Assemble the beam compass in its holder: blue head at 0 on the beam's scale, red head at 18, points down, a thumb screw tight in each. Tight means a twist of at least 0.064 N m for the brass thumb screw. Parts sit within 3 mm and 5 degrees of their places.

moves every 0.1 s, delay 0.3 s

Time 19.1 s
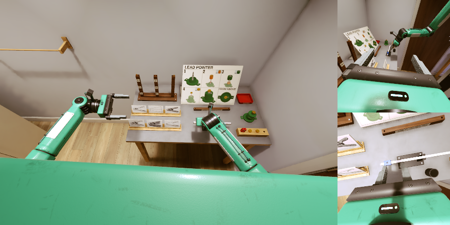C557 R557695357507587549600495495038e598643248 L446643352600507502502506400110e373628259

R550501490
R550501490500499501500
R550501489500499501500
R550501489500500502500
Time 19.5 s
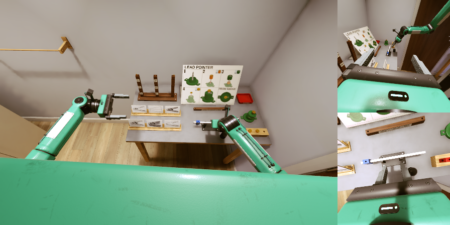C557 R576694353505587548600497496038e609638242 L446643352600507503502506400110e373628259

R550501489
R550501490
R550501490501499500500
R546503492
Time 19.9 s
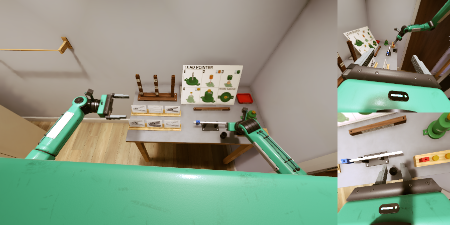C557 R597695349502588548600499497038e622630235 L446643352600507503502506400110e373628259

R540506495500500500500
R529509498
R516510502
R505508503
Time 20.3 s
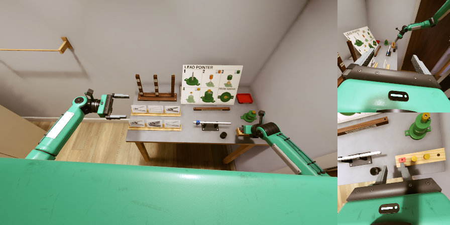C557 R619697345502587549600500497038e633620231 L446643352600507503502506400110e373628259

hold
hold
hold
hold
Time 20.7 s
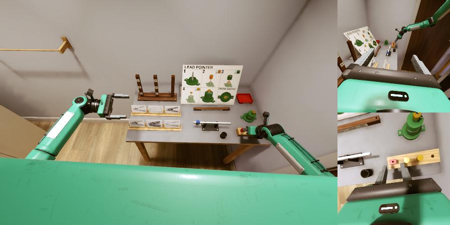C558 R624700346502587548600500497038e633620232 L446643352600507503502506400110e373628259

hold
hold
R499500500
hold
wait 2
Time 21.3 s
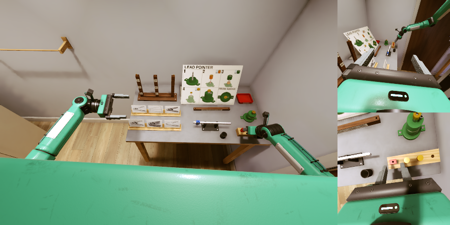C557 R624700346502587548600500497038e633620232 L446643352600507503502506400110e373628259

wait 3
R499504502500500500497
R499510505
R499514508
R500516508
R500513507
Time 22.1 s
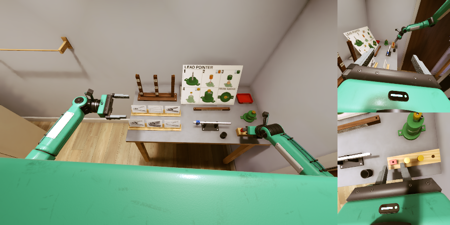C557 R623702347502587548600500497035e631621234 L446643352600507503502506400110e373628259

R500509504
R499504502
hold
hold
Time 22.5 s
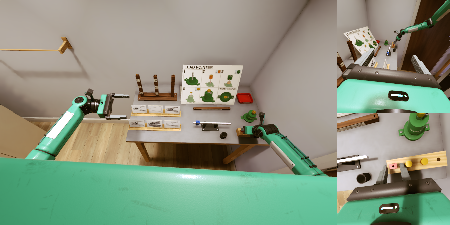C558 R623708351501587548600500497035e628625238 L446643352600507503502506400110e373628259

R500499499500501500465
hold
hold
hold
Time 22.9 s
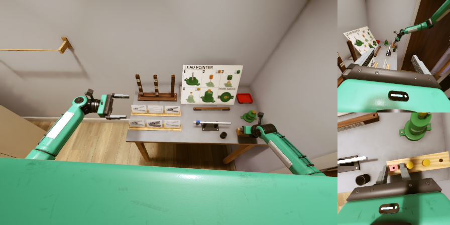C557 R623709351502587548600500497035e627625238 L446643352600507503502506400110e373628259

hold
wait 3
R500492499
R500485499
R500477499
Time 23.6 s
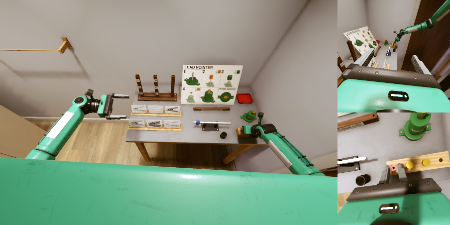C557 R623709351502587548600500497023e627625238 L446643352600507503502506400110e373628259

R499472501
R494473507
R488480514
R481493519
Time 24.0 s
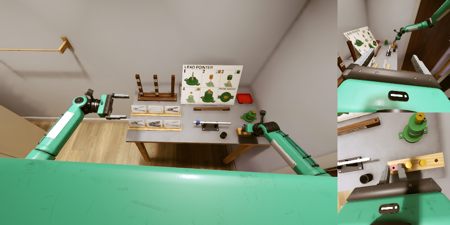C557 R623702351502588548600499496023e629623237 L446643352600507503502506400110e373628259

R477504521
R479513517500501500500
R485517510
R491515503
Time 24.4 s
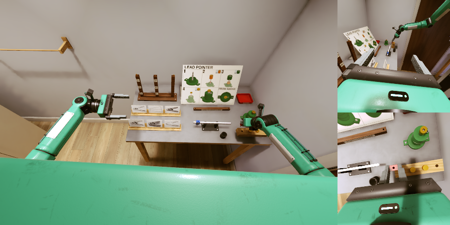C557 R616697359502588548600500497023e627625243 L446643352600507503502506400110e373628259

R496511500
R498505499
R499501499
hold
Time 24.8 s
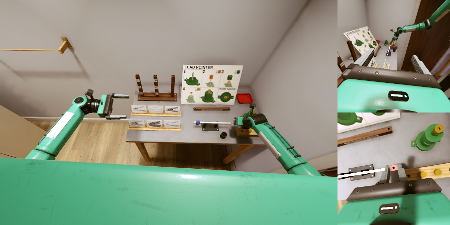C558 R612704362502588548600500496023e622629246 L446643352600507503502506400110e373628259

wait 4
R497501499
R494503500500499500500
R492503500
R493502500
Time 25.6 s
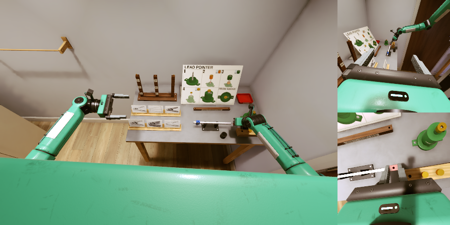C558 R611704362502588548600500496023e621629246 L446643352600507503502506400110e373628259

R493500500
R494499500
R496499499
hold
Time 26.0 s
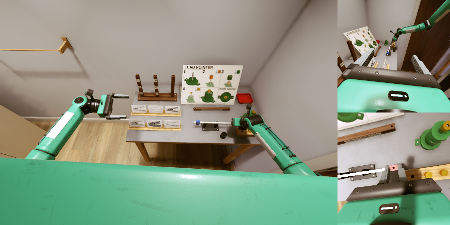C558 R609706362502588548600500497023e619630247 L446643352600507503502506400110e373628259

hold
hold
hold
hold
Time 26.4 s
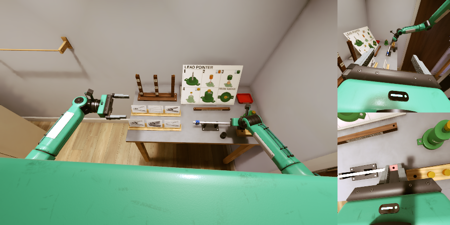C558 R607706362502588548600500497023e619631247 L446643352600507503502506400110e373628259

hold
hold
hold
R498499499
R497499499
R497499499
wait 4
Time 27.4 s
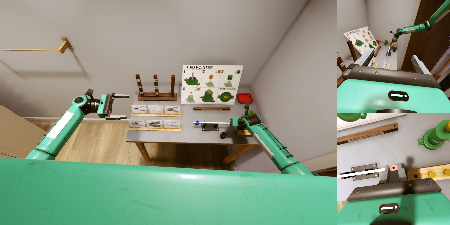C558 R606706362502588548600500497023e619631247 L446643352600507503502506400110e373628259

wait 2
R495499500
R490499500
R486498500
R485499500e496502504
R485499500
R486498500
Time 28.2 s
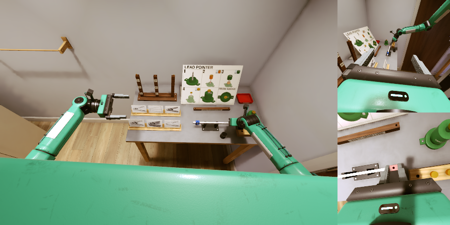C558 R604706363502588548600500497023e617632247 L446643352600507503502506400110e373628259

R485499500
R485499500
R486499500
R489499500
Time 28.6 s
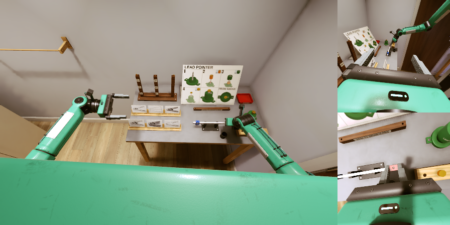C558 R597706363502588548600500497023e615633248 L446643352600507503502506400110e373628259

R494499500
hold
hold
hold
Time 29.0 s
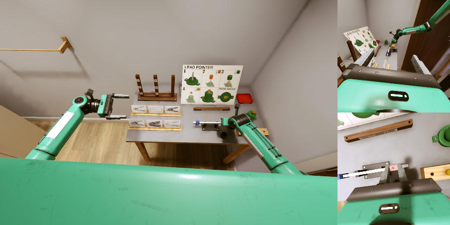C557 R592706363502588548600499497023e613635249 L446643352600507503502506400110e373628259

hold
hold
hold
R500499500500500500513
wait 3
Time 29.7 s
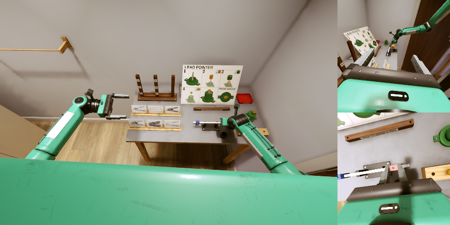C557 R592706363502588548600500497023e613635249 L446643352600507503502506400110e373628259

R501495497
R501489493
R506483488499500500500
R514478482498499500500
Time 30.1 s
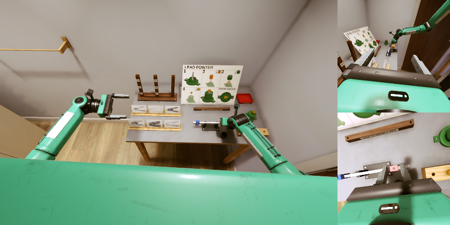C558 R592706363502588548600500497036e613635249 L446643352600507503502506400110e373628259

R526480480494497499500
R540488481489495498500
R547498486485494498500
R548505491483493498500
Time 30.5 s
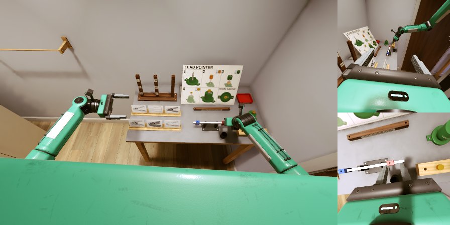C558 R596698358502589546600499498036e618632245 L446643352600507503502506400110e373628259

R546509494483493499500
R546511494483493499500
R545512495484494499500
R540513496487494499500
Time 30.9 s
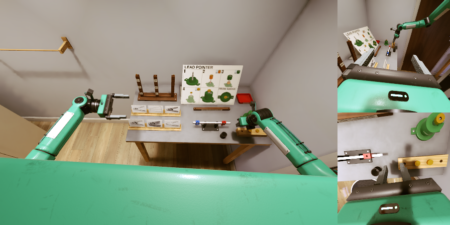C558 R617699352501598522600497509036e629621250 L446643352600507503502506400110e373628259

R529514497491496500500
R516514497494498500500
R505511498497499499500
hold
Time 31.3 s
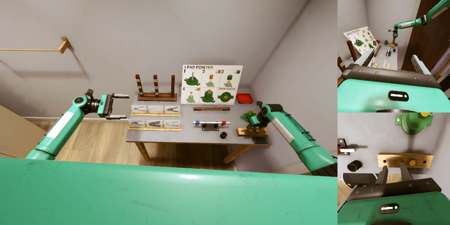C558 R634705350500600503598500518036e627618261 L446643352600507503502506400110e373628259

hold
hold
hold
hold
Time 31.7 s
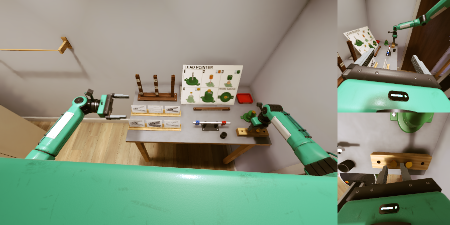C558 R636708350500600500598500519036e626619263 L446643352600507503502506400110e373628259

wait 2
R500507499
R500514498
R499516498
R500512499
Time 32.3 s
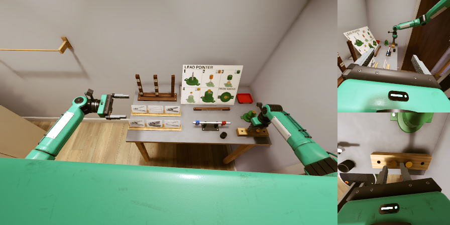C558 R636708350500600500598500519036e626619263 L446643352600507503502506400110e373628259

R499506499
R499501499
R500499499
R500499499500500500464
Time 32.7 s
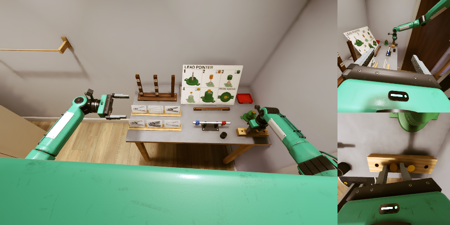C558 R636715350500600500598500519036e623621265 L446643352600507503502506400110e373628259

hold
hold
hold
hold
hold
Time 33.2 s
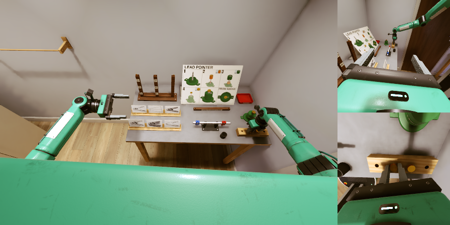C558 R636715350500600500598500519021e622621266 L446643352600507503502506400110e373628259

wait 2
R500491499
R499483500
R491474502
R480470505
R468472508
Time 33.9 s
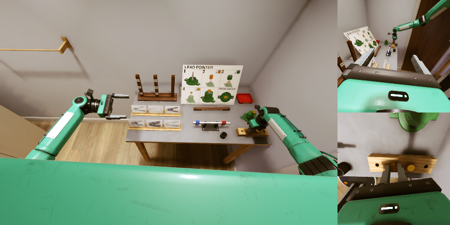C558 R636713350501600500598500519021e623621265 L446643352600507503502506400110e373628259

R457477510
R451481511500499500500
R450484511
R450487512
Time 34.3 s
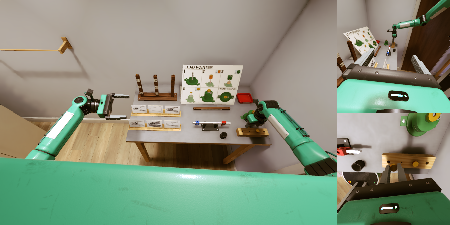C557 R623700354501600500598499519021e625620264 L446643352600507503502506400110e373628259

R451489512
R458494511
R466500509500499501500
R479506506
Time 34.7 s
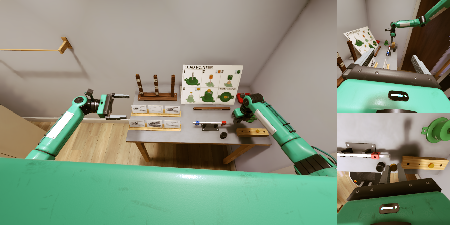C558 R602695359501600500598499520021e619623269 L446643352600507503502506400110e373628259

R491510501
R498507499
hold
hold
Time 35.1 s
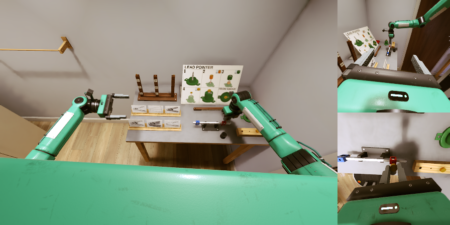C558 R592697362500600500598500520021e613625272 L446643352600507503502506400110e373628259

hold
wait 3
R501502499
R500505498
R500506498
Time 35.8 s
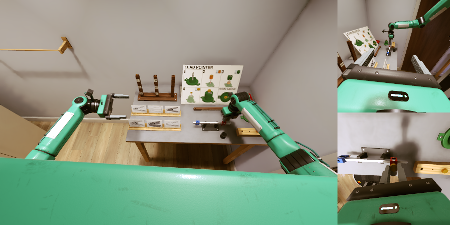C558 R592698362500600500598500520021e613625272 L446643352600507503502506400110e373628259

R500505499
hold
hold
hold
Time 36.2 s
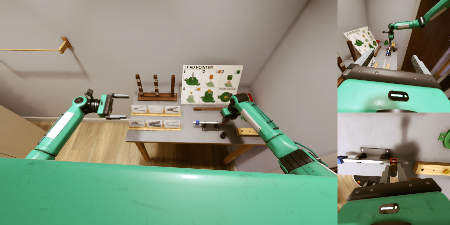C558 R592700362500600500598500520021e612626272 L446643352600507503502506400110e373628259

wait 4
R500501499
R500503499
R500503499
R500502499
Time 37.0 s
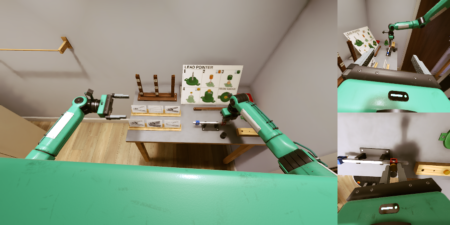C558 R592701362500600500598500520021e612626273 L446643352600507503502506400110e373628259

R500501499
R500500499500502500500
R500500499500512500500
R500500499500525500500e495503501
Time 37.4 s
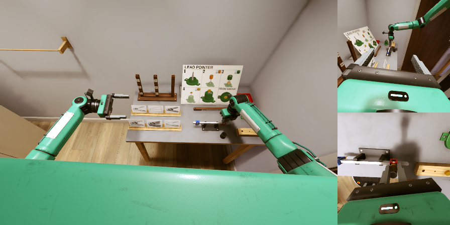C558 R592702362500600500598500520021e611626273 L446643352600507503502506400110e373628259

R500500499500538500500
R500500499500548500500
R500500499500552500500
R500500499500553499500
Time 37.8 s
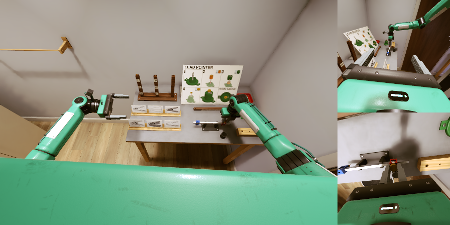C558 R592702362500600500600500494021e610627273 L446643352600507503502506400110e373628259

R500500499500553499500
R500500499501553500500
R500500499501553500500
R500500499500553500500
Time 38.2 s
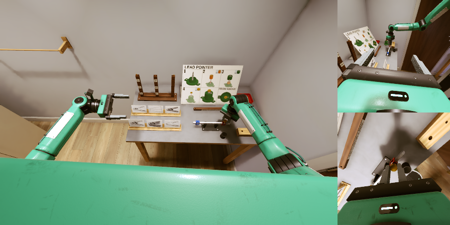C558 R592702362500600499560499420021e603633270 L446643352600507503502506400110e373628259

R500500499500553500500e481508501
R500500499500551500500
R500500499500543500500
R500500499500532499500
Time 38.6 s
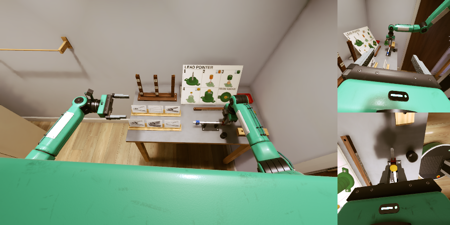C558 R592702362500600500484500401021e594638269 L446643352600507503502506400110e373628259

R500500499500517499500
R500500499500506500500
hold
hold
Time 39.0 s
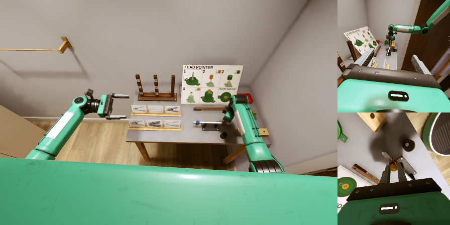C558 R592702362500600500441500419021e589640269 L446643352600507503502506400110e373628259

R500500499500499500510
hold
hold
hold
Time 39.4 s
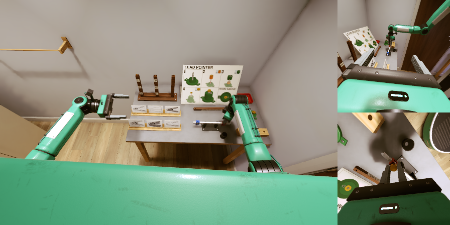C558 R592702362500600500439500421023e588640269 L446643352600507503502506400110e373628259

R501499499500498500500
R501499499500488500500
R500499499500475500500
R500499499500461501500
R501499499500451501500e522489503
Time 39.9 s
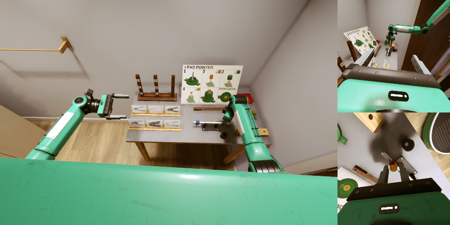C558 R592702362500600499446500416031e589640269 L446643352600507503502506400110e373628259

R501499499500447501500
R501499499500446500500
R500499499500445500500
R500499499500445501500
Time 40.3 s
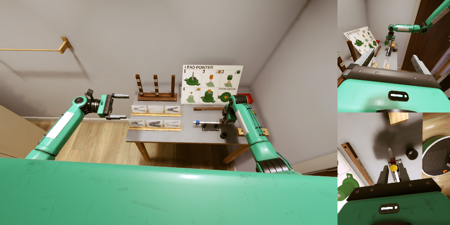C558 R592703362500600499511499401031e597636269 L446643352600507503502506400110e373628259

R501499499500446501500
R501499499500446501500
R500499499500446501500
R500499500500446500500
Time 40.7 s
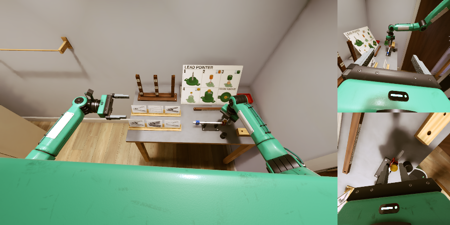C558 R592703362500600500580499440031e605631271 L446643352600507503502506400110e373628259

R500499499500446500500e514486509
R501499499500446500500
R500499499500446501500
R500499499500446501500
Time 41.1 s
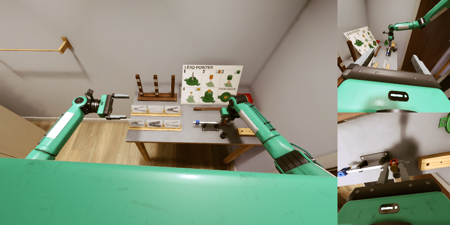C558 R592703362501600500600499507031e609628272 L446643352600507503502506400110e373628259

R500499499500445500500
R500498500500445500500
R500499499500446500500
R501499499500446500500
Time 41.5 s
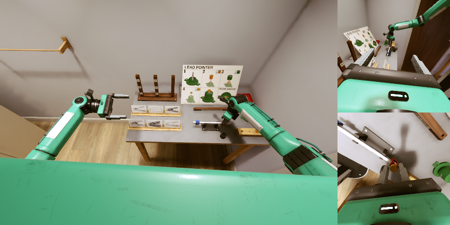C558 R592703362500600500564500577031e615622275 L446643352600507503502506400110e373628259

R500499499500446501500
R500498499500446501500
R500499499500446500500
R500499499500447500500
